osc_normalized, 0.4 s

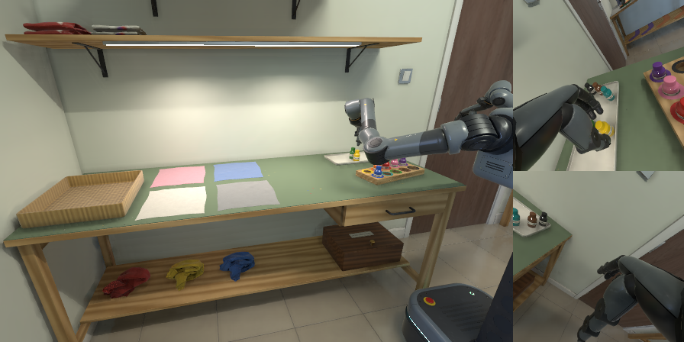R 520 -249 205, 0 0 -100, 100 0 0, 96, tips 17 -13 122, 29 106 123, 6 107 125, -18 107 121. L 631 270 134, -1 -1 -100, -57 82 0, 40, tips 16 -18 124, 26 -74 124, 6 -74 124, -13 -40 67. Base. Camera -601 1061 489, 92 -16 -36, -17 -98 -2

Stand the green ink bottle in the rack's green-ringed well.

[0.000, 0.000, 0.000, 0.000, 0.000, 0.000, -1.00, 0.000, 0.000, 0.000, 0.000, 0.000, 0.000, 0.000, 0.000, 0.000, 0.000, 0.000, 0.000, 0.478, -0.088, -0.065, -0.003, 0.002, 0.221, 0.18, 0.000, 0.000, 0.000, 0.000, 0.000, 0.000, 0.000, 0.000, 0.000, 0.000, 0.000, 0.000, 0.000, 0.000, 0.000]
